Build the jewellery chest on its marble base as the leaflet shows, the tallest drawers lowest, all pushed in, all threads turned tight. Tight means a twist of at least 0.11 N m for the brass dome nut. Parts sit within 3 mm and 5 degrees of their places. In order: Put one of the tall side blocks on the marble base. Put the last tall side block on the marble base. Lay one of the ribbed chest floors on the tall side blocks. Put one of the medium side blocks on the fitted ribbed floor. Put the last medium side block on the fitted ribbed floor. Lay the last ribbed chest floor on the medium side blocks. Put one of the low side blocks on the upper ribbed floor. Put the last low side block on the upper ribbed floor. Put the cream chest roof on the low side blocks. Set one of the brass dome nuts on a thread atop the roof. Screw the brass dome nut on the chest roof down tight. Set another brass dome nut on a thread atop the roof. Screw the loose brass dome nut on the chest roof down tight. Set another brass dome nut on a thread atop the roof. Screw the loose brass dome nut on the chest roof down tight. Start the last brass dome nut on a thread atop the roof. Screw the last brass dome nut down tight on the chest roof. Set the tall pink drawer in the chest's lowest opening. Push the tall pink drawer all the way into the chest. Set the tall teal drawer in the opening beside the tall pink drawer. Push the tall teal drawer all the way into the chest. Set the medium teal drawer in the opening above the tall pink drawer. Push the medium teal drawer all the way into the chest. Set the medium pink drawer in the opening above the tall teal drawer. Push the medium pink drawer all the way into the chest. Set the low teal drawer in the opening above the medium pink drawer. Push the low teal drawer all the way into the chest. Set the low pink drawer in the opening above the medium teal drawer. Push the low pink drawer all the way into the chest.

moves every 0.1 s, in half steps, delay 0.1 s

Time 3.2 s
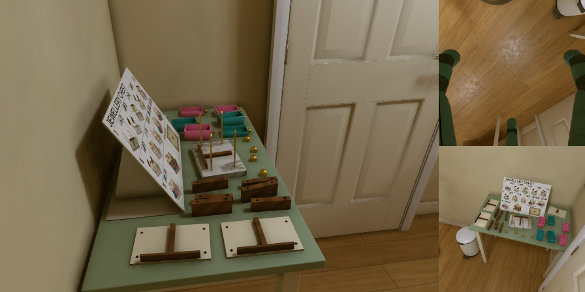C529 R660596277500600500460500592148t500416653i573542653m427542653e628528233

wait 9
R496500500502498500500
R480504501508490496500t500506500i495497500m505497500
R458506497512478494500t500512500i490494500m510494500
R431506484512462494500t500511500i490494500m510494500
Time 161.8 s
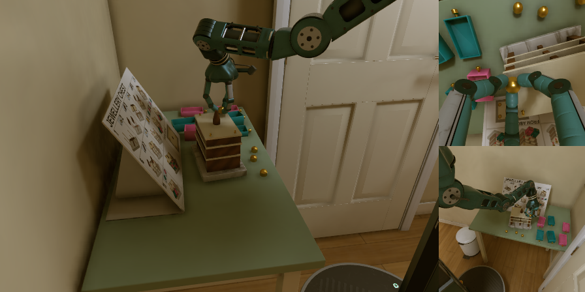C529 R503595480500600500441500419016t500486652i515509651m486508652e556534442

R498498498500532500500t500500499i499500500m499500500
R498498498500484500500t500499500i501500500
R500496500500440500500t500499500i501501500m498501500
R502496502500410500500t500499499i501501499
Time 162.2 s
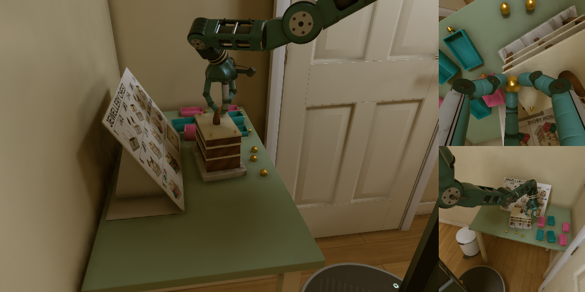C529 R502594480500600500432500426019t500483652i516510652m484509652e550526444

R502498502500396500500t500499499i502501499m498501499
R500500500500392500500
R498502502500388500500t500498500m499501500
R498502502500388500500t500497501i500500501
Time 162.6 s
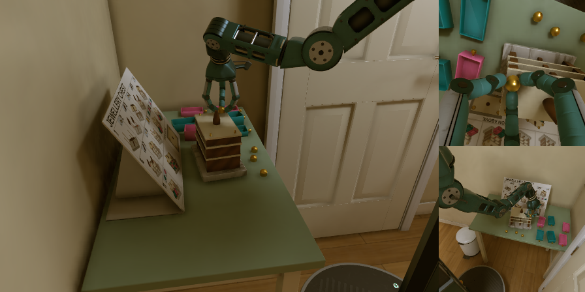C529 R502594480500600500502500400023t500482652i518511651m483510651e562541440

R502502498500388502500m499501501
R504504496500402502500t500503501m502499501
R504504498502444500500i497498501m504498500
Rt500505500
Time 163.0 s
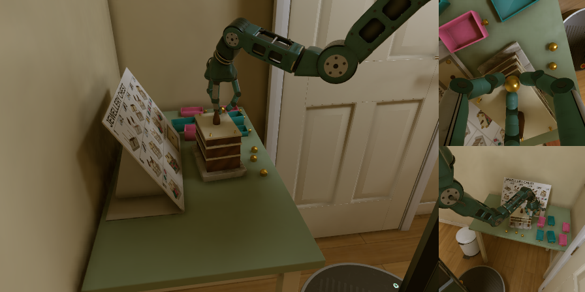C529 R502594480500600500569500427023t500481653i518511652m482510653e573549439

Rt500501500i496498501m505497500
R500500500498514500500i495497500m501500500
R500500502498556500500t500503499i497498499m502499499
R498498504500594500500t500509496i492495495m508495495
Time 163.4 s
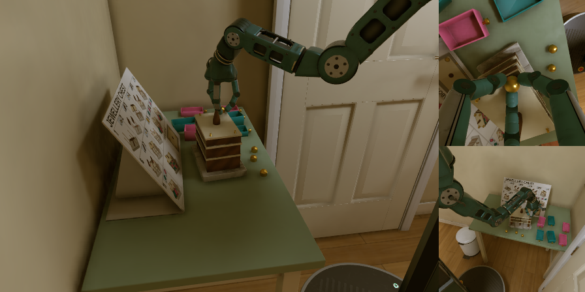C529 R502594480500600500564500423019t500482653i515509654m485509653e573549439

R498498504502608500500t500514493i487492491m515491491
R500498502502612500500t500514493i485491490m517490490
R502496502500612500500m517490490
R502494502500610500500
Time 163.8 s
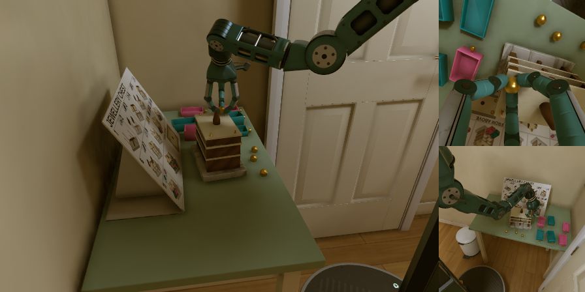C529 R503595480500600500501500400016t500485652i514508652m485508652e564543439

R500496500500602498500
R496498500500594498500t500510495i487493493m514491492
R498498500500564498500t500505498i495497497m506496497
Rt500500499i501500500m499500500
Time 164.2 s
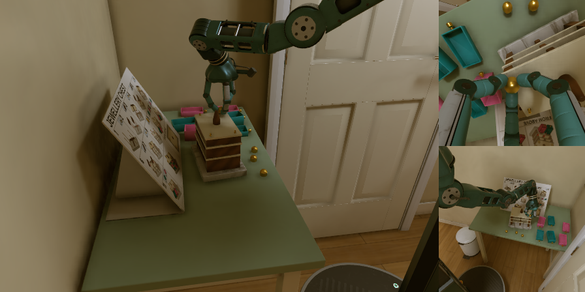C529 R503595480500600500428500431016t500485652i514508652m486508652e552528444

R500496502500476500500t500499500m499501500
R502494502500432500500t500499500i501501500m498501500
R504496502500406500500t500498500i501500499m498501500
R502498500500396500500t500497500i502501499m497502500
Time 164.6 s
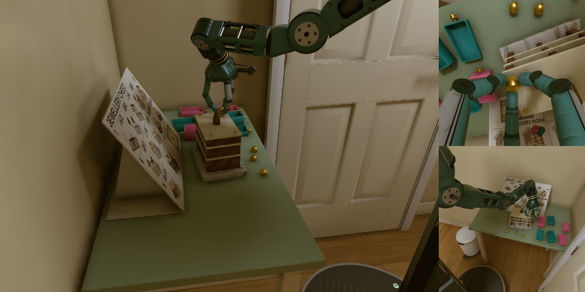C529 R503594480500600500449500414021t500483652i517510653m483510652e554531443

R498500500500390500500
R496502500500388500500i501500500
R498502500500388500500t500499500
R502502498500390500500t500499500i500500501
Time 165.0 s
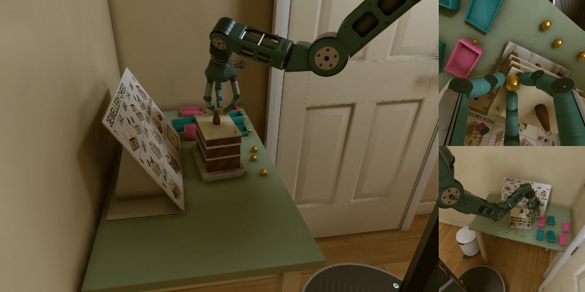C529 R502594480500600500527500404025t500480652i518511652m481511652e566544439

R504502498500410502500t500505500i497498501m504498500
R504502500500452502500t500505500
R502502500500486500500t500505500i496497500m504498500
R500502500t500500499i495497500m504498500
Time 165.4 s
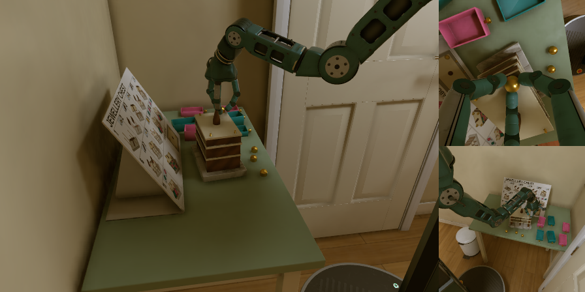C529 R502594480500600500571500430020t500483653i516509653m484509652e574549440

R500502500500522500500t500502499i498499499m501499499
R498500502500566500500t500506497i493496496m506496496
R498498504500598500500t500512495i487493492m512493493
R500498502500610500500t500514494i484490491m516490491
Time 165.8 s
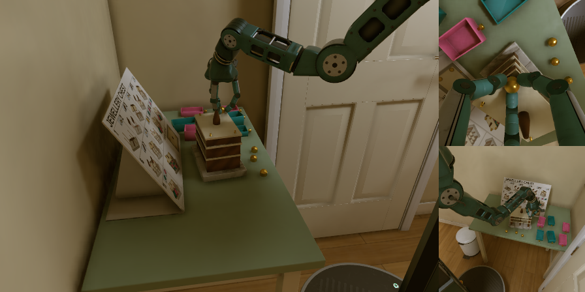C529 R502595480500600500546500411017t500484652i515509652m485509652e572548439

R500496502500612500500i484491491
R502496502502612498500
R502496500502610498500
R498498500500602498500
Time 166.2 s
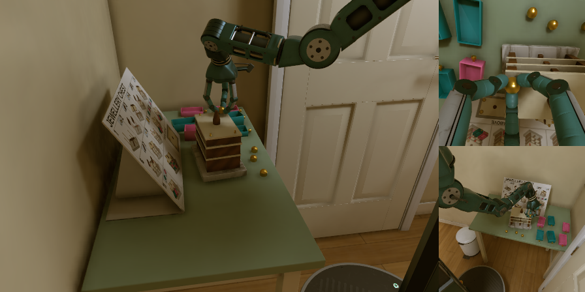C529 R503595480500600500468500405016t500485652i514508652m485509652e561539440

R496500500500590500500t500509496i488493494m512493494
R498498500500556500500t500503498i496498498m504498498
R498498500500516500500t500500499i501500500m499500500
R498498502500466500500t500499500m499501500
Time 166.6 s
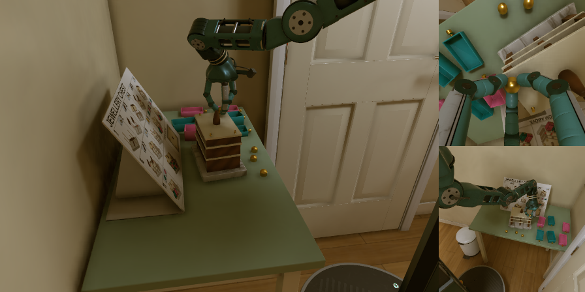C529 R503595480500600500425500434017t500484652i515509652m485509652e550526445

R502496502500426500500t500499500i501501500m498501500
R504496502500404500500t500499500i501501499m497502500
R502498502500394500500t500498499i502501499m497502500
R498500500500390500500
